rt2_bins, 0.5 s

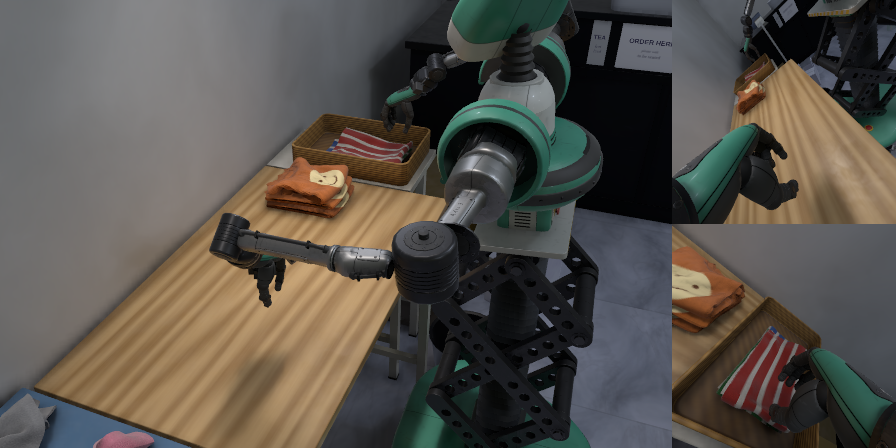R 404 -474 121, 0 0 -100, 100 -7 0, 34, tips 15 22 125, 21 71 125, 4 71 125, -13 72 122, -28 73 109. L 394 402 169, 0 0 -100, -3 100 0, 20, tips 15 -23 124, 15 -71 125, 7 -44 74, -10 -40 66, -22 -39 59. Base. Camera -97 1294 978, 31 -78 -55, -93 -35 -3

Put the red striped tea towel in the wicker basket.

0 130 128 143 128 128 128 164 128 128 128 128 128 128 128 128 128 128 128 128 128 128 128 128 128 128 128 128 128 202 128 128 128 128 128 128 128 128 128 128 128 128 128 128 128 128 128 128
